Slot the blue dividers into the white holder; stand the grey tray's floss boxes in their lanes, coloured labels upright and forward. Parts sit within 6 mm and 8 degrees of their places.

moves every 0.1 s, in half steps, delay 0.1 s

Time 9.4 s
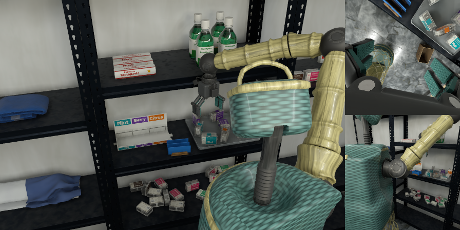C532 R535691567499600500586501550112e638599515

hold
R497498495500498500500
R488492479498494501500
R472484454499486503500e501498497
R460474424497476504500e503498496
R451464397496466505500e502494495
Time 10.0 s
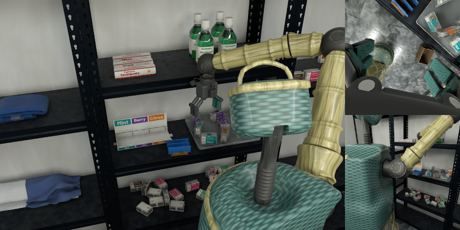C532 R531689560498600499582502557112e638598515

R449456373496460505500e501494493
R453454352497454502500e502494492
R464454339497448502500e504494491
R478456334497446502500e507494492
R496460337498446501500e507494492
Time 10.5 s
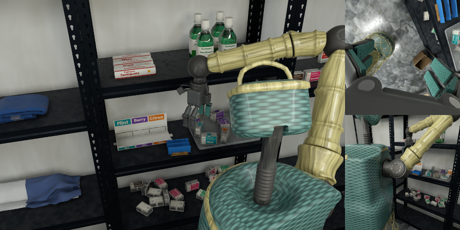C532 R519677521497600496550505586112e638596512

R509468348500448500500e508496491
R518476366502452499500e508498493
R524482388503458498500e507498496
R525488410503466496500e505498497
R523494434501474497500e503500498
